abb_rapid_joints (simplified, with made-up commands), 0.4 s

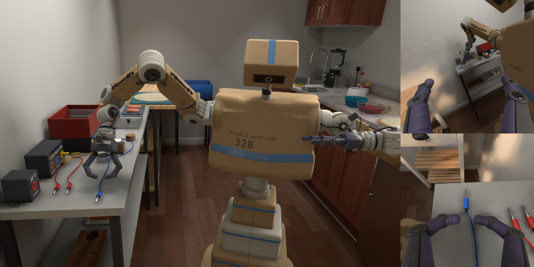R joints 143 18 113 110 68 8 -137, 400 -513 44, 58 15 -80, 25 -97 0, 22, tips 0 -20 130, 0 19 131. L joints 15 66 19 144 -37 37 172, 258 151 215, 7 -99 -7, -96 -5 -27, 126, tips 0 75 146, 0 -74 147. Torso joints 378. Base. Camera 1151 4 525, -92 -22 -34, -24 97 3
T_ROB_R: MoveAbsJ [142.7,17.6,112.7,110.0,67.6,8.1,-137.0], v10, fine, tool0;
T_ROB_R: g_MoveTo 22.1;
T_ROB_R: Set_thumb [0.0,-19.6,130.3];
T_ROB_R: Set_index [0.0,19.1,130.8];
T_ROB_L: MoveAbsJ [15.2,65.6,19.2,143.6,-37.0,37.0,171.8], v10, fine, tool0;
T_ROB_L: g_MoveTo 126.1;
T_ROB_L: Set_thumb [0.0,74.6,146.0];
T_ROB_L: Set_index [0.0,-74.1,146.5];
Set_torso [377.9];
Set_base [0.0,0.0,0.0];

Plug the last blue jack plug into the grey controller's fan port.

T_ROB_R: MoveAbsJ [141.4,18.1,114.4,108.5,67.7,7.3,-137.2], v30, fine, tool0;
T_ROB_R: g_MoveTo 21.7;
T_ROB_R: Set_index [0.0,18.3,130.6];
Set_base [0.1,-0.1,0.0];
